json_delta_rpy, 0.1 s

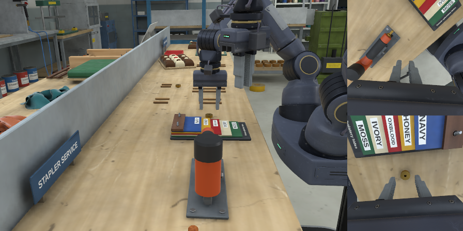R 405 -24 46, 0 0 -100, 100 1 0, 44. L 332 304 211, 0 0 -100, -76 -65 0, 16. Base. Camera 415 1030 388, 10 -94 -34, -99 -10 -2

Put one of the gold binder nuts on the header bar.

{"right": {"position": {"x": 0.0, "y": 0.0, "z": -7.0}}}
